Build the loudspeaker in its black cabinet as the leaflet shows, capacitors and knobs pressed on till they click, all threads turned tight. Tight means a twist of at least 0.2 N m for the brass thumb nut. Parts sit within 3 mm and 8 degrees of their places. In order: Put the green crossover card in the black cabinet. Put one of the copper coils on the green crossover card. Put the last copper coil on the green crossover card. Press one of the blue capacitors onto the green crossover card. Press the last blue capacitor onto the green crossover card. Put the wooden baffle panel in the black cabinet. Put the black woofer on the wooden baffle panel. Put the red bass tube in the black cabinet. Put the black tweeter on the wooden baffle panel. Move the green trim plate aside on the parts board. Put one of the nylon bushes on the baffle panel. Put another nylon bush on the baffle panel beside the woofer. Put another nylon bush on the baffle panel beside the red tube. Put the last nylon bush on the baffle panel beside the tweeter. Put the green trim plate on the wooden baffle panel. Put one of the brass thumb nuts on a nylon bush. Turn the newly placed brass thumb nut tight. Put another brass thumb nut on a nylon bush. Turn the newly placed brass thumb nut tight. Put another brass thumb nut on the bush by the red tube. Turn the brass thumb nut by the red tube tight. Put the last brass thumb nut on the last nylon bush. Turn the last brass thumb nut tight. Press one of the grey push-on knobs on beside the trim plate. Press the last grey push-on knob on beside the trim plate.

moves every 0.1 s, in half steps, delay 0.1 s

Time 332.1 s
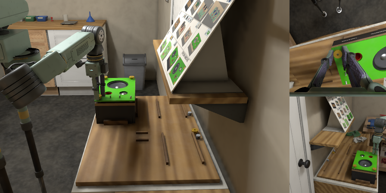C526 R448609476500600501531499595024e416564393

R500500498498618500500e476458507
R500500498500618500500e494492502
R500500498500618500500e502506498
R500500498500618500500e498496500
R498500500500618500500e498494502
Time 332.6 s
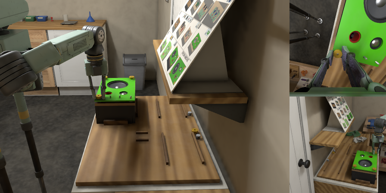C526 R448609476500600500598500521024e411556394

R498500500500620500500e498496500
R498500500500618500500e504506500
R498500500500618500500e498498500
R498500500500614502500e498498500
R498500500500618502500e502502500
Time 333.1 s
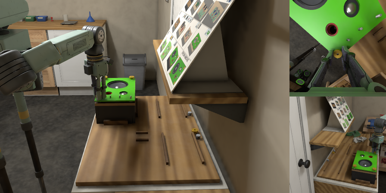C526 R448609476500600500565500424024e411555395

R498500500500616500500e504506498
R498500500500616500500e496496500
R500500500500616500500e496496500
R500500500500614500500e502502500
R500500500500616500500e504506498
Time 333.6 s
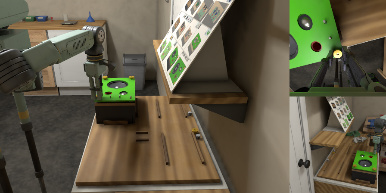C526 R448609476500600500456500410024e411555395

R500500500500616500500e498496500
R500500500500618500500e496494500
R500500500500616500500
R500500500500606500500e486480503
R500500500500570500500e498500498
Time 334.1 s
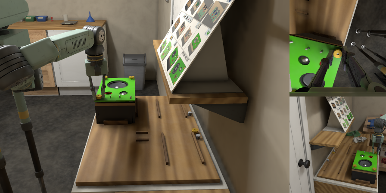C526 R448609476500600500400500493024e408551396

R500500500500526500500
hold
hold
R500500500500496500510
R500500500500484500508
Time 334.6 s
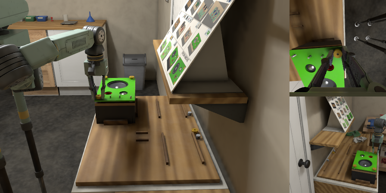C526 R449609476500600500400500504024e409552395

R500500500500446500500
R500500500500406500500e536560489
R500500500500386500500
R500502500500386500500e530550495
R500500500500382500500e510518498
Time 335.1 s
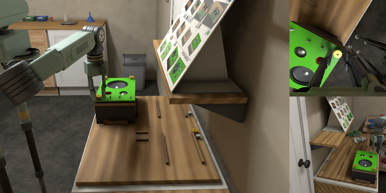C526 R449609476500600500420500440032e415562394

R498500500500384500500e502504500
R500500500500384500500e500498502
R500500500500384500500e498496500
R500500500500386500500e502504500
R498500500500384500500e502504500
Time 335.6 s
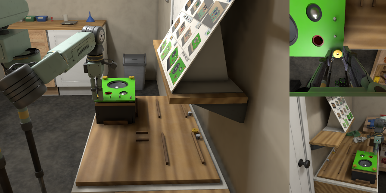C526 R448609476500600500513500401032e416565394

R500500500500382500500e500500500
R500500500500382500500e494490500
R500500500500386500500e500500500
R500500500500384500500e500502498
R500500500500382500500e498496500
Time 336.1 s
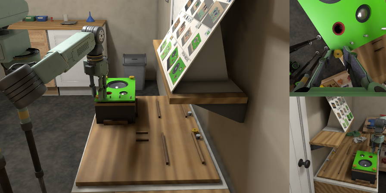C526 R448609476500600500593500463032e416565394

R500500498500382500500e500502500
R500500500500384500500e504508500
R500500500500386500500e500500500
R500500500500382500500e494490500
R500500500500384500500e498496500
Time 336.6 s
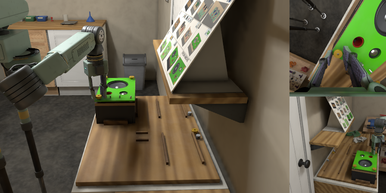C526 R448609476500600500577500564032e417565394

R500500500500386500500e504506500
R502500500500394500468e498496500
R500500500500436500500e492488500
R500500500500488500500
R500500500500548500500e478464503
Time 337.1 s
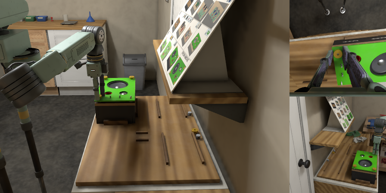C526 R448609476500600500507500600025e416564394

R500500498500592500500
R500500498500612500500e474460505
R500500498500620500500e492486504
R498500498500620500500e496492504
R498500498500616500500e498496504
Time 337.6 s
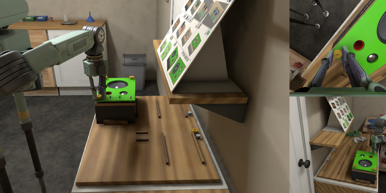C526 R448609476500600500586500550024e410555395

R498500498500616500500e500502500
R498500498500620500500e502504500
R498500498500618502500e504504500
R498500500500616502500e500498502
R498500500500618502500e500500500
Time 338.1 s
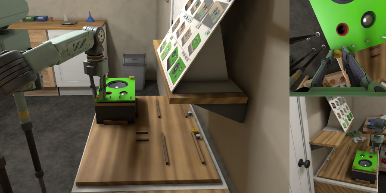C526 R449609476500600500587500450024e411555395

R498500500500620500500e500500500
R498500500500618500500e504504500
R498500500500614502500e500498500
R498500500500614502500e500500500
R498500500500618500500e500500500
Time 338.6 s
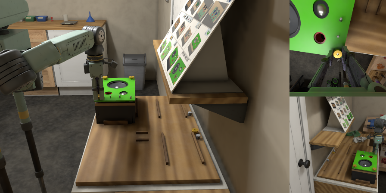C526 R449609476500600500509500400024e411555395

R498500500500616500500e502504498
R498500500500618500500e498498500
R498500500500616500500e498498500
R498500500500616500500e500500500
R498500500500618500500e492488502
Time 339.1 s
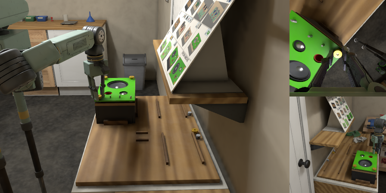C526 R449609476500600500417500444024e410555395

R498500500500610500500
R500500500500570500500
hold
hold
R500500500500500500500
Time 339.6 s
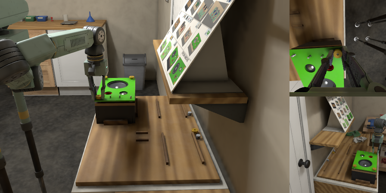C526 R448609476500600500400500503024e407549396

R500500500500500500510
R500500500500496500508
R500500500500484500500
R500500500500446500500e524540489
R500500500500408500500
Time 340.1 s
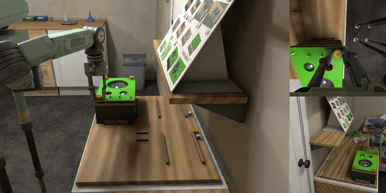C526 R448609476500600499400500494032e407550396

R500500500500388500500
R500500500500386500500
R500500502500386500500e526540497
R500502502500384500500e510512500
R500502500500386500500e504506500
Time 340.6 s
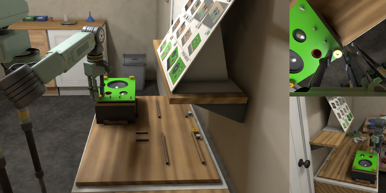C526 R448609476500600500462500407032e416565394

R498500500500386500500e502502502
R500500500500386500500e498496500
R500500500500386500500e500500500
R500500500500384500500e504506500
R500500500500386500500e500500500
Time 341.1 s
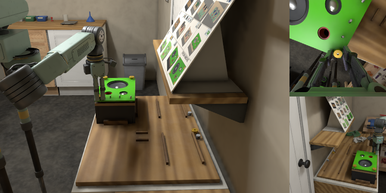C526 R448609476500600500552500415032e417565394

R500500500500384500500e498496500
R498500498500382500500e496496500
R500500498500382500500e498500500
R500500500500384500500e498496500
R500500500500384500500e500498502
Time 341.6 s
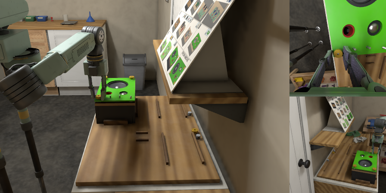C526 R448609476500600500600500504032e416565393

R500500500500386500500e502504500
R500500500500384500500e500502500
R502500500500384500500e500498500
R500500500500384500500e504506500
R500500500500392500468e500500500
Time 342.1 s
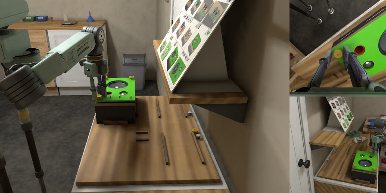C526 R448609476500600500547500588032e416565394

R500500500500434500500
R500500500500490500500e492486500
R500500500500550500500e478462503
R500500498500594500500
R500500498500614500500e468448507
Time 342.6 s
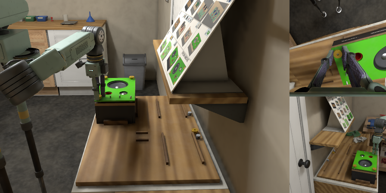C526 R448609476500600500533500594024e415562394

R500500498500616500500e484474505
R498500500500616500500e496492502
R498500500500616502500e502502500
R498500500500616502500e500500500
R498500500500618500500e500500500
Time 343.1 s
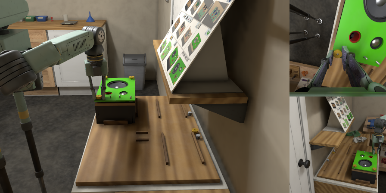C526 R448609476500600500598500518024e411555395

R498500500500616500500e498498500
R498500500500618502500e502502500
R498500500500616502500e500500500
R498500500500616500500e500500500
R498500500500618500500e500500500
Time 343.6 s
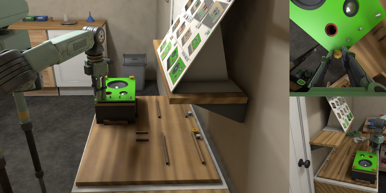C526 R449609476500600500556500417024e410555395

R498500500500618500500e502504498
R498500500500614502500e504506498
R498500500500616500500e502502500
R498500500500618500500e496496500
R498500500500618500500e498498500
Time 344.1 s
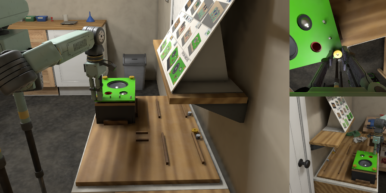C526 R449609476500600500465500406024e411555395

R498500500502616500500e502508498
R498500500502616500500e492492500
R500500500500618500500e484474505
R500500500500610500500e484476505
R500500500500572500500
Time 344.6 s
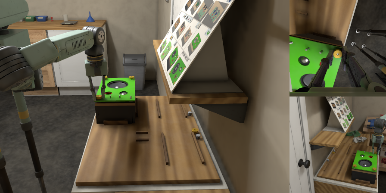C526 R448609476500600500401500485024e409553395

hold
R500500500500504500500
hold
R500500500500500500510
R500500500500496500508
R500500500500484500500
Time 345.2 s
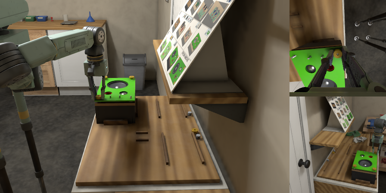C526 R448609476500600500400500506024e408551396

R500500500500446500500e524538491
R500500500500408500500
R500500500500388500500
R500500500500384500500
R500500500500384500500e522536499
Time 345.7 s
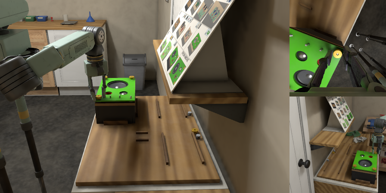C526 R448609476500600500413500450032e414561394

R500500502500384500500e506504502
R498500500498386500500e496486502
R498500500500386500500e498496502
R500500500500386500500e502504500
R502500500500384500500e500498500
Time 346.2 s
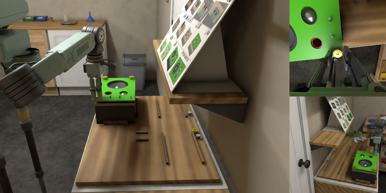C526 R448609476500600500502500400032e416565394

R500500500500382500500e500498500
R500500500500384500500e502506498
R500500500500382500500e502504500
R500500500500382500500e498500498
R500500500500384500500e494494498
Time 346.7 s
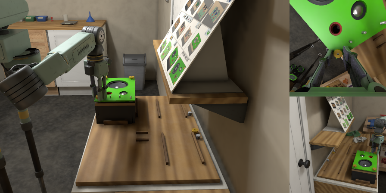C526 R448609476500600500588500453032e417565394

R500500498500384500500e498500500
R500500498500386500500e498498500
R500500500500384500500e498496500
R500500500500384500500e504504502
R500500500500384500500e504508500
